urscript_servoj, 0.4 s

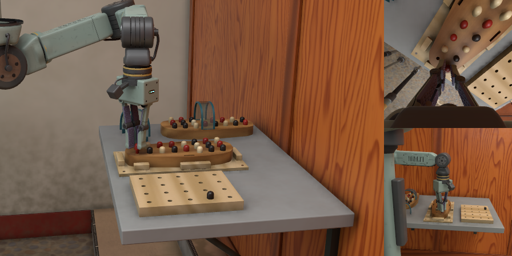R joints -33 105 80 124 72 89 44, 558 -203 65, 0 0 -100, 69 -72 1, 11. Torso joints 585. Camera 483 -1427 465, 15 95 -29, 99 -15 3
servoj([-0.5752, 1.8350, 1.4008, 2.1582, 1.2623, 1.5595, 0.7755])
rq_move(232)
set_torso([0.585])

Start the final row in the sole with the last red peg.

servoj([-0.5703, 1.8132, 1.4461, 2.1712, 1.3045, 1.5330, 0.7687])
rq_move(255)
